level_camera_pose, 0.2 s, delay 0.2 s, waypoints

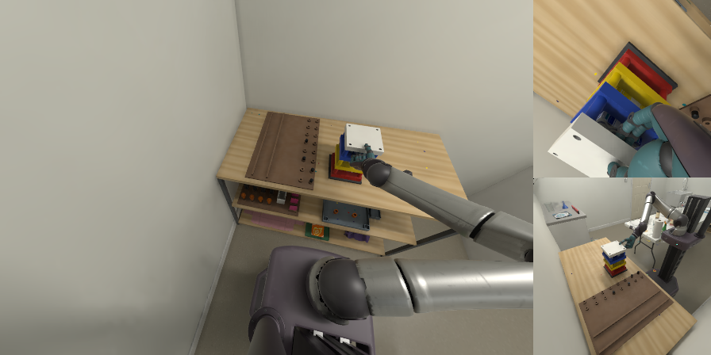R 417 567 519, 21 -4 98, 1 100 4, 23, tips 15 30 124, 23 68 125, 6 68 125, -10 43 56, -22 42 51. Base. Camera 800, 0 83 55, 100 0 0
R604642380521496598501600504023t500500500i500500500m500500500r500500500l500500500 B500500500

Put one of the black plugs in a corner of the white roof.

R604642380522495597502600505040t500489500i500507500m500507500r500498506l500499504
